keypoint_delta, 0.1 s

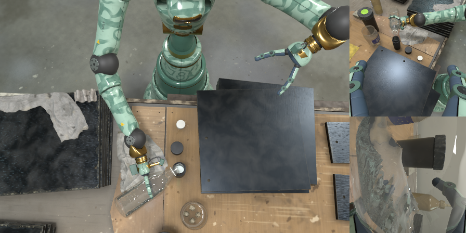R -74 872 30, 29 28 -91, 6 -96 -28, 52, tips 0 -31 96, 0 32 97. L 220 580 285, -69 63 -35, -43 3 90, 83, tips 0 50 96, 0 -49 97. Camera 978, 0 95 30, 100 0 0

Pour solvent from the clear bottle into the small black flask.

R500500500501485496499514504t500518498i500478497 L500500500500500500500500500
